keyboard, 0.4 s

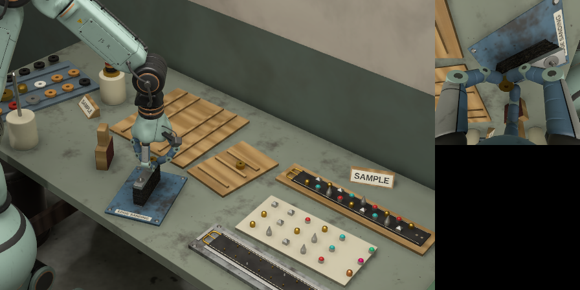R -131 1060 1395, 0 100 1, -97 0 -23, 17, tips 0 -17 132, 14 -1 130, -6 17 131. Base. Camera 1133, 1 58 81, 100 -2 0

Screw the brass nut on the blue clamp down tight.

> r2 q18 z2 thumb 0 -12 7 index 19 -7 8 middle -4 27 11
